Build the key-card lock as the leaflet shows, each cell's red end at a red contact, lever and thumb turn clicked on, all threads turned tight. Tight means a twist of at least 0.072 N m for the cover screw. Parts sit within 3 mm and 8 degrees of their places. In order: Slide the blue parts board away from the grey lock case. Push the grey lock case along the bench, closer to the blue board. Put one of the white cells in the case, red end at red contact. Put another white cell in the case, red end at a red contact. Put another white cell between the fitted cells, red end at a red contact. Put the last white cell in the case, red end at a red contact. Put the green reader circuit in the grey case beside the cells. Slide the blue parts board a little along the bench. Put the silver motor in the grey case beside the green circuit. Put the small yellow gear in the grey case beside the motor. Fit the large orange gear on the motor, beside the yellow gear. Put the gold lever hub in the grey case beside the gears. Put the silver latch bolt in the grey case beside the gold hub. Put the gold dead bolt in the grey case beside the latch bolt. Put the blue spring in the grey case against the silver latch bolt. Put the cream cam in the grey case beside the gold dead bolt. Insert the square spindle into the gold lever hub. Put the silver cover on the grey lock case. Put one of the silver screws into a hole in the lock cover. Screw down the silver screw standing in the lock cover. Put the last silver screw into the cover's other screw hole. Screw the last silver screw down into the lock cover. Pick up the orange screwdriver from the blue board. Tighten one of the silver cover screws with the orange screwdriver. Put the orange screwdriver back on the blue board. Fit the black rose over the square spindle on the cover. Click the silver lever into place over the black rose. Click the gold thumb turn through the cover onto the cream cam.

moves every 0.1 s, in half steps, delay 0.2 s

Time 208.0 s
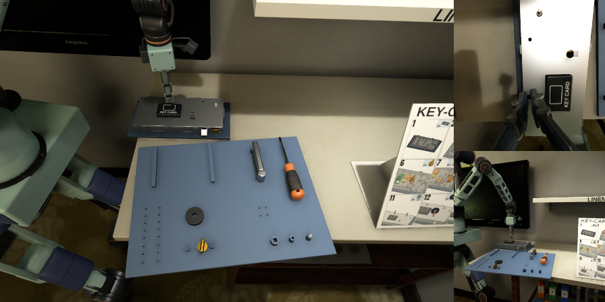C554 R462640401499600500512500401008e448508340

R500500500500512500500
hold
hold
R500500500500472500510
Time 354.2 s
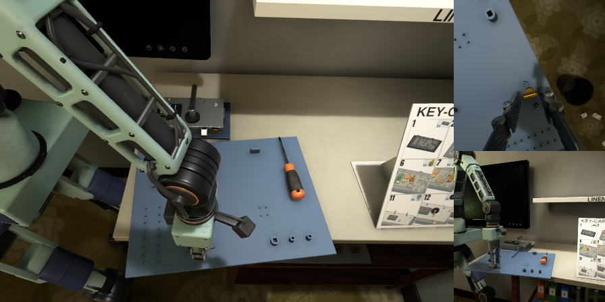C554 R492643292500600500491500400037e440503306

Re502502500
R500500500
hold
R500500500500502500489
hold
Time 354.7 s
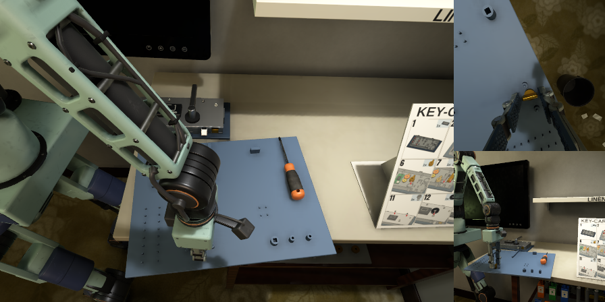C554 R492645292500600500491500400037e441504305

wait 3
R500500500500500500496
hold
hold
R500476502
R498458506
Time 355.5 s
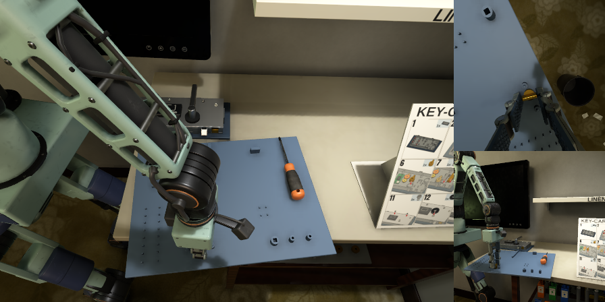C554 R492645292500600500490500400029e441504305

R491482522
R489520536
R491530528
R498520510
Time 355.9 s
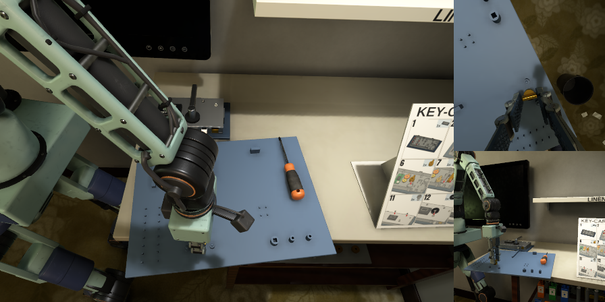C554 R491640294501600500490500400029e437501308

hold
hold
R500500500
hold
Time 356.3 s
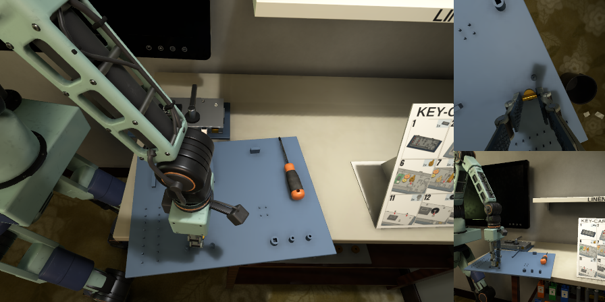C554 R490644298500600500490500400029e440503308

hold
R500500500500500500510
R500500500500500500507
hold
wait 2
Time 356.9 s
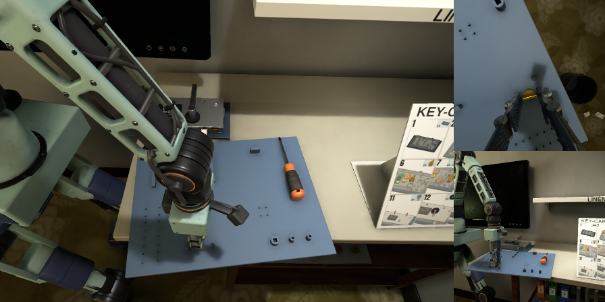C554 R490644298500600500490500400036e440503308

hold
R500476500500496500500
R500454500500488500500
R498462500500470500500
R500482500498448502481
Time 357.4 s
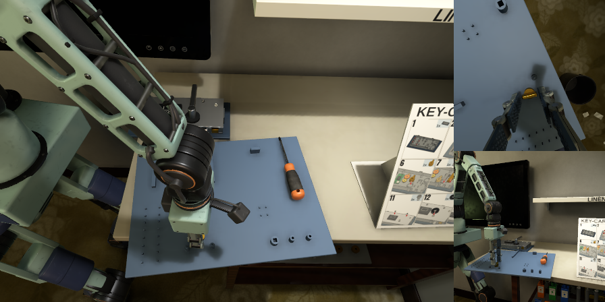C554 R490641298500600500493500400036e439502309

R502490500500430500500
R500488500500418500500
R498488498500412500500
R502488500500410500500
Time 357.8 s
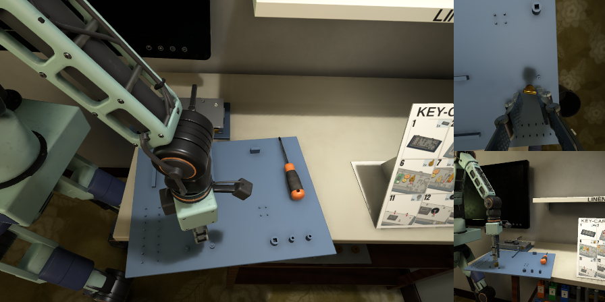C554 R490636298500600500535500406024e434499307

R500488500500412500500
R500486502500414500500
R500488500500422500500
R500494500500434500500
